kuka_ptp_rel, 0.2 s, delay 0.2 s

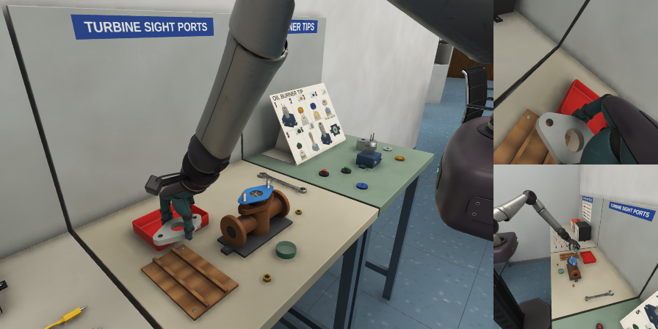R joints -47 71 -32 89 -44 -6 93, 607 198 101, -1 0 -100, 100 -9 -1, 66, tips 15 9 124, 23 92 128, 6 89 125, -10 43 56, -22 42 51. Torso joints 922. Base. Camera 121 543 505, 58 -71 -40, -78 -63 -1

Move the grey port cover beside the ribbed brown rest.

PTP_REL {A1 -0.32, A2 2.96, A3 -0.58, A4 -2.12, A5 1.61, A6 -0.31, A7 0.29}
GRIP(52.0)
